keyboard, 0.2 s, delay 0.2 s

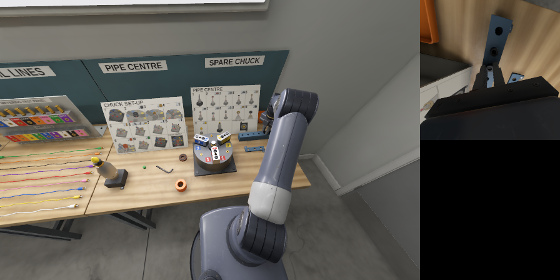R 348 642 607, 0 100 -1, 60 0 -80, 15. Base. Head -5 50. Camera 699, 0 77 64, 100 0 0

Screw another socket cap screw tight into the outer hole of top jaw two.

> a1 r1 s1 x15
